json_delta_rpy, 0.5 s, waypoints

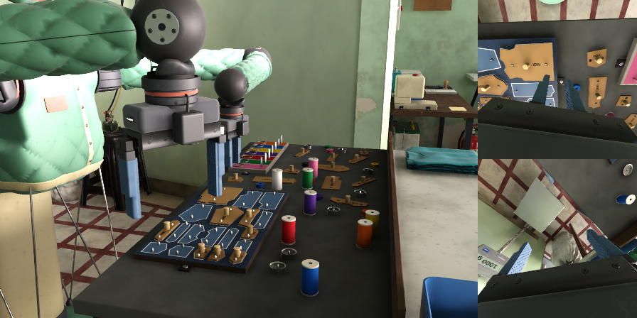R 841 -542 1042, 0 0 -100, 45 89 0, 110. L 607 125 891, 0 0 -100, 11 99 0, 30. Camera 1152 -1035 1250, -40 88 -27, 91 41 -1

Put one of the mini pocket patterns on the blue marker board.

{"right": {"position": {"x": 0.3, "y": -0.2, "z": -0.3}}, "left": {"position": {"x": -36.3, "y": 97.4, "z": -14.2}, "rotation": {"roll": 0.0, "pitch": 0.1, "yaw": 0.5}}}
